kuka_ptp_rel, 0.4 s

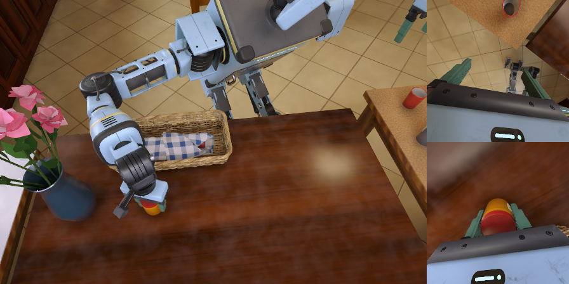R joints 107 88 -63 97 -92 95 -131, 451 -573 26, 3 -3 -100, -65 -76 0, 55. L joints 35 121 33 113 131 -100 37, 387 365 252, 0 0 -100, 0 -100 0, 110. Torso joints 214. Base. Camera 789 -528 760, -51 24 -83, 44 90 -2

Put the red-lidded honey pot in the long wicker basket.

R: PTP_REL {A1 1.12, A2 -0.35, A3 1.48, A4 -0.31, A5 0.22, A6 2.64, A7 -0.05}
R: GRIP(45.3)
L: PTP_REL {A1 0.08, A2 -0.10, A3 -0.04, A4 0.03, A5 -0.04, A6 -0.05, A7 -0.01}
